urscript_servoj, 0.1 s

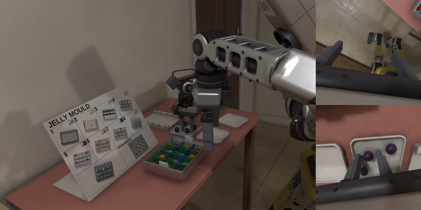R joints 77 52 -91 92 -98 80 -40, 471 -277 26, 0 0 -100, 99 -17 0, 34. L joints -4 119 34 124 -50 95 -134, 288 282 315, 0 0 -100, 0 -100 0, 110. Torso joints 403. Base. Camera 211 890 647, 29 -88 -38, -96 -28 -8
servoj([1.3514, 0.9140, -1.5824, 1.6016, -1.7064, 1.3895, -0.6995]) # right
rq_move(177) # right
servoj([-0.0740, 2.0840, 0.6000, 2.1586, -0.8654, 1.6566, -2.3438]) # left
rq_move(0) # left
set_torso([0.403])
set_base([0.000, 0.000, 0.0000])

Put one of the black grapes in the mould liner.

servoj([1.3531, 0.9147, -1.5817, 1.6026, -1.7053, 1.3916, -0.6995]) # right
rq_move(210) # right
set_base([0.000, 0.000, 0.0002])
